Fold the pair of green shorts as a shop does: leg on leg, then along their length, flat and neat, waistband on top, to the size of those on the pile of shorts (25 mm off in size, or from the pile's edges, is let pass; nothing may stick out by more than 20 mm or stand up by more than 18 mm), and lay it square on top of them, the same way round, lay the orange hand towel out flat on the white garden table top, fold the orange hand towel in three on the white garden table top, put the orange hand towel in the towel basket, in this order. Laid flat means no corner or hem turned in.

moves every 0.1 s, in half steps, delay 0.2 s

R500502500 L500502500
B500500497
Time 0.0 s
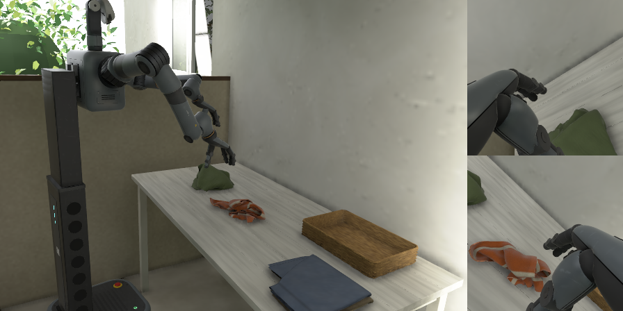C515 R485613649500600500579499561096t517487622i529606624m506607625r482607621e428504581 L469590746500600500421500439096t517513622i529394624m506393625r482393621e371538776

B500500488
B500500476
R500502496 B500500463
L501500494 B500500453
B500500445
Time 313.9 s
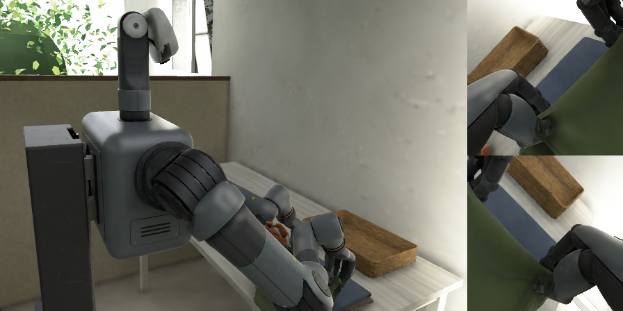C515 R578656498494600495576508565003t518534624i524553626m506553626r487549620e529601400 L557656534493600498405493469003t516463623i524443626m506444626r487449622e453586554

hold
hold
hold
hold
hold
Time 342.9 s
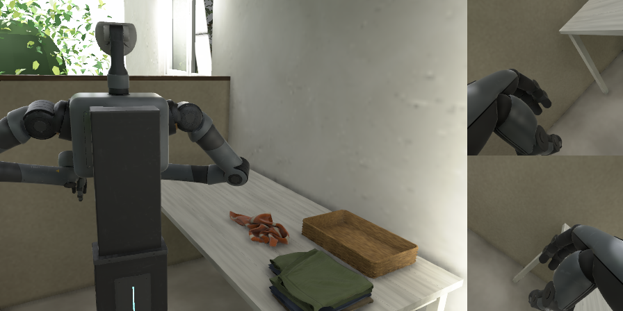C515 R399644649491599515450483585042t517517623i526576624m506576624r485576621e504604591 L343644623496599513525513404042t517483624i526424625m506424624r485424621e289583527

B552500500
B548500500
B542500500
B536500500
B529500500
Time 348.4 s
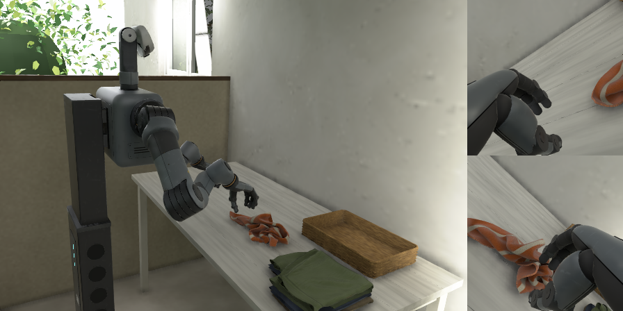C515 R512642597511599510577485562042t517517623i526576624m506576624r485576621e465594490 L479645659507600506431509428042t517483624i526424625m506424624r485424621e382601690

R536498479 L534508495498470502500e551524463
R538496480498500500500 L534508497498470502500
R538498480498502502500 L534510497498470502500
R539498484498502502500 L532510497496470502500
R537498484e520476498 L530510497496468502500
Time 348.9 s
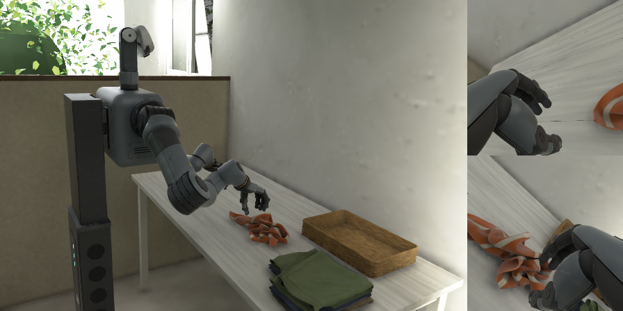C515 R523641591510599508577487562042t517517623i526576624m506576624r485576621e469587487 L489647658503600505454506412042t517483624i526424625m506424624r485424621e397608681

R535498487498500500500 L528510497498470500500
R535498489498502502500 L528510497498470500500
R535498491 L526512498496470500500
R535500493498502502500 L526514500496470500500
R536500497496502504500 L524516500498472500500
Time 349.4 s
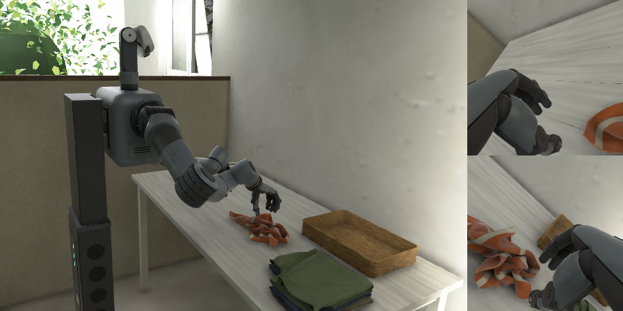C515 R533640587508599507579489561042t517517623i526576624m506576624r485576621e474582487 L497649657501600502482502402042t517483624i526424625m506424624r485424621e409611670

R536500499496502504500 L522516500498472500500
R538498500496502504500 L522518500496472498500e534492473
R539498504496504504500 L520520500496472498500e530492475
R539500506496504502500 L516524500498474500500e528492473
R537500509496502502500 L514526499498476500500
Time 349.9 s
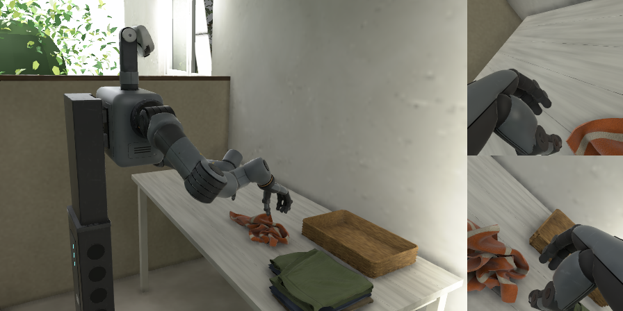C515 R543639587504600504580494560042t517517623i526576624m506576624r485576621e480580490 L503653657500600499509499400042t517483624i526424625m506424624r485424621e419610661

R535500509498502504500 L512528499498478500500
R535500511498502504500 L512530499498480498500
R533500511496502502500 L510544497498488498500
R529498511496502502500 L506554495
R517500506 L502536498
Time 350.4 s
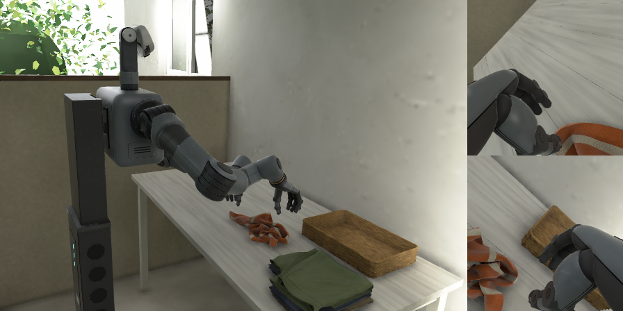C515 R553639589501600501582499558042t517517623i526576624m506576624r485576621e486581496 L507661657501600497530497405042t517483624i526424625m506424624r485424621e425608653

L500512500
hold
hold
hold
hold
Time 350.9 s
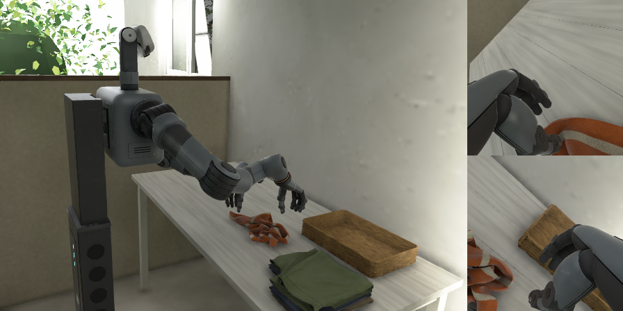C515 R556638590500600500582500557042t517517623i526576624m506576624r485576621e489581499 L507667656501600497531496405042t517483624i526424625m506424624r485424621e427608651

L500512502
L498522502
L498528500
L498530500
L498528502e506496501
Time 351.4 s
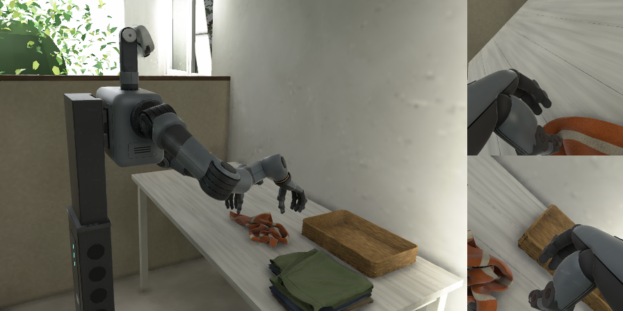C515 R556638590500600500582500557042t517517623i526576624m506576624r485576621e489581499 L507670657501600497531496405042t517483624i526424625m506424624r485424621e427608650

L498524502e507496505
L498516502e504498504
hold
hold
hold
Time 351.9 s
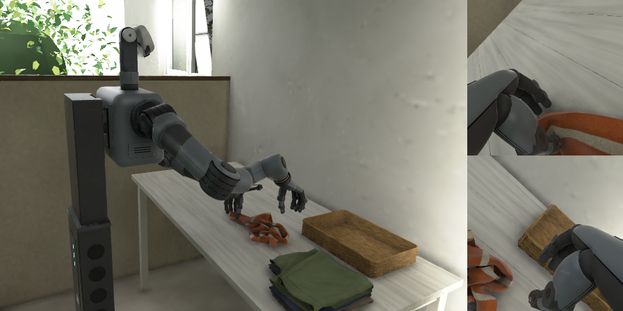C515 R556638590500600500582500557042t517517623i526576624m506576624r485576621e489581499 L507676657501600497530496405042t517483624i526424625m506424624r485424621e428607650

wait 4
L500504500
L500508500
L500508500
L500506500
L500506500
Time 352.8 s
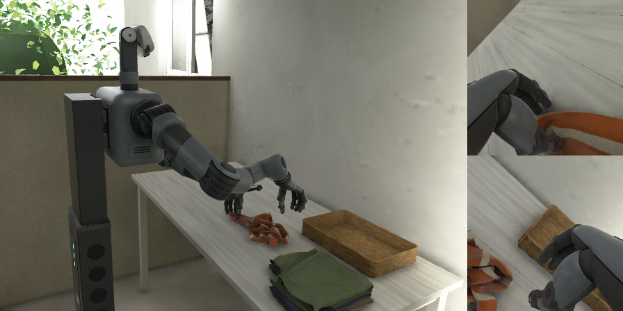C515 R556638590500600500582500557042t517517623i526576624m506576624r485576621e489581499 L507677657501600497530496405042t517483624i526424625m506424624r485424621e428607650

L500508500
L500506500t500499500
hold
hold
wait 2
L498506500t501496500i500504500m500503500r500503500
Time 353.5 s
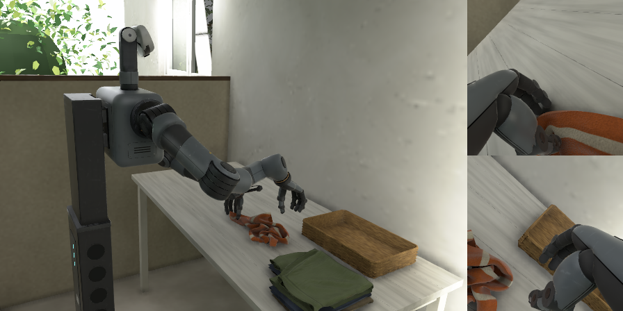C515 R556638590500600500582500557042t517517623i526576624m506576624r485576621e489581499 L507677657501600496530496405042t516483624i526424625m506424624r485424621e428607650

Lt501495500i500505500m500505500r500505500
Li500505500
Lt500495500i499505500m500505500r500505500
Lt500495500i499505500m500505500r500505500
Lt500495500i499505500m500505500r500505500
Lt500494500i499506500m500505500r500505500
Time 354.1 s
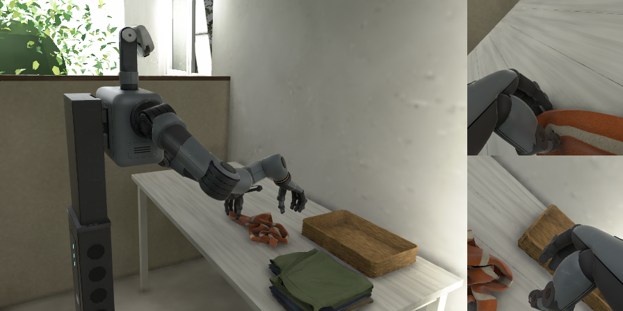C515 R556638590500600500582500557042t517517623i526576624m506576624r485576621e489581499 L507677657502600496530496405033t517480624i526430625m506430624r485429621e428607650

Lt500494500i499506500m500505500r500505500
Lt500493500i499506500m500505500r500505500
Lt501493500i499506500m500505500r500505500
L498508502t501492499i499506500m500505500r500505500
Lt501492499i499506500m500505500r500505500
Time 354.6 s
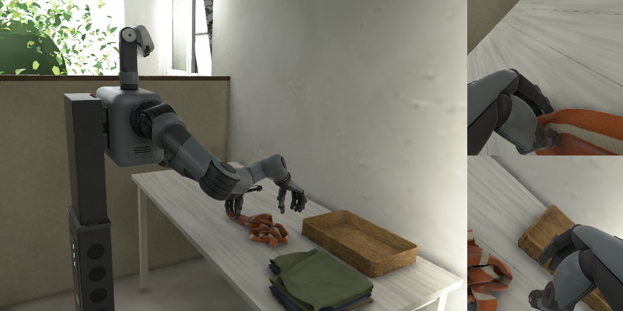C515 R556638590500600500582500557042t517517623i526576624m506576624r485576621e489581499 L507677656502600496530496405020t516475624i525439625m506438625r486437621e428607650

Lt500497499i499507499m500505500r500505500
Li499507500m500505500r500505500
Li499506499m500505500r500505500
L498506502i500505499m500505500r500505500
Lm500505500r500505500
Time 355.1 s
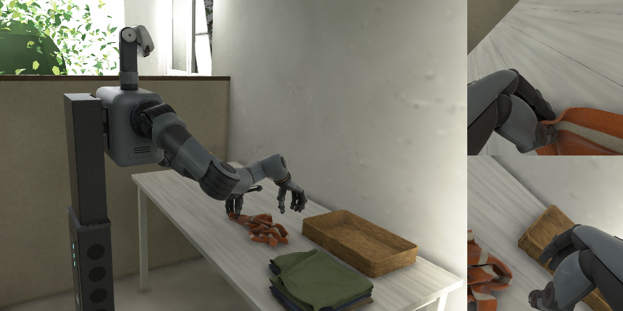C515 R556638590500600500582500557042t517517623i526576624m506576624r485576621e489581499 L507677657502600496530496405009t516472624i524448625m506446625r487445621e428607650

Lt501497500i500501500m500501500r501506500
L498508500t502481495i499509496m500504497
Lt504468488i499518492m500508495
Lt506460482i498523489m500511494
hold
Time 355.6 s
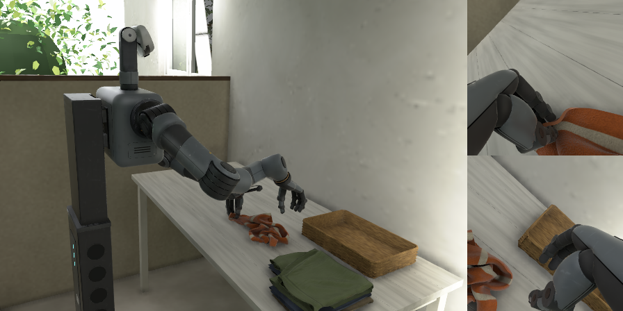C515 R556638590500600500582500557042t517517623i526576624m506576624r485576621e489581499 L507677657502600496530496405004t516470624i524450625m506450624r487452621e428607650

L500506502500500502500t506461482i498523488m500512494
L500508502i498523488m500513494
Lt506461481m500514493
Lt506460481
Lm500514493
